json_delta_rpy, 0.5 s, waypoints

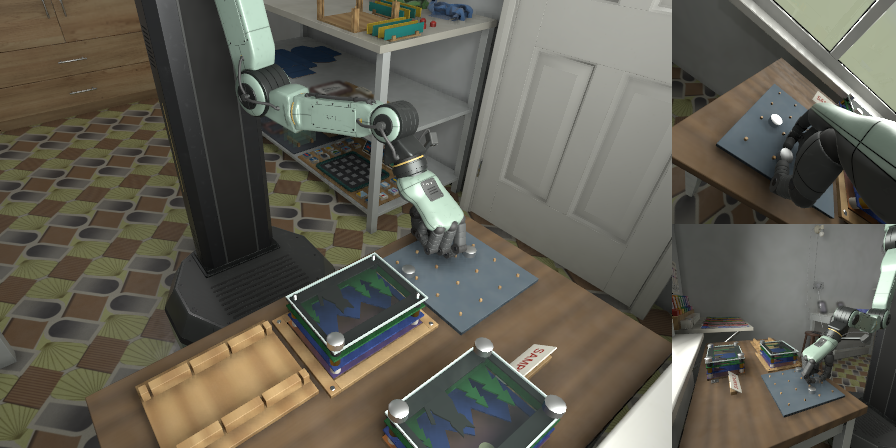R 618 150 726, 0 0 -100, 100 3 0, 9, tips 23 36 128, 24 75 130, 8 53 81, -13 49 72. Base. Camera 1057 -388 1304, -65 45 -61, 57 82 1

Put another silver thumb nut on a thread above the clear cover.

{"arm": {"position": {"x": 0.3, "y": -2.2, "z": 11.5}, "rotation": {"roll": 0.0, "pitch": 0.0, "yaw": 1.5}, "grip": 0.00, "thumb": {"thumb_x": 0.3, "thumb_y": 5.3, "thumb_z": -1.8}, "index": {"index_x": 1.0, "index_y": -5.7, "index_z": -2.4}, "middle": {"middle_x": 0.0, "middle_y": 1.0, "middle_z": -4.4}, "ring": {"ring_x": 0.0, "ring_y": 1.6, "ring_z": -4.0}}, "base": {"forward": -0.4, "left": 0.0, "turn_left": 0.0}}
